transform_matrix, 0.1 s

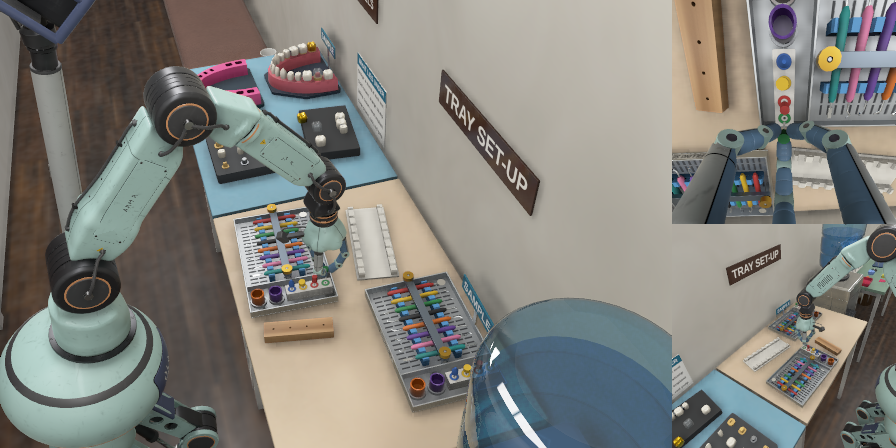R 436 120 77, -1 0 -100, 45 90 0, 9, tips 0 -12 146, 11 6 145, -11 6 146. Base. Camera 319 -925 1168, 10 73 -67, 99 -15 -2
matrix: -0.895 0.446 -0.010 0.436 0.446 0.895 0.000 0.120 0.009 -0.004 -1.000 0.077; gripper: 0.009; thumb: 0.000 -0.012 0.146; index: 0.011 0.006 0.145; middle: -0.011 0.006 0.146
base: 0.000 0.000 0.000

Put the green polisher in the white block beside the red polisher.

matrix: -0.895 0.446 -0.004 0.435 0.446 0.895 0.000 0.120 0.004 -0.002 -1.000 0.072; gripper: 0.000; thumb: 0.000 -0.006 0.142; index: 0.000 0.000 0.140; middle: -0.001 0.001 0.140
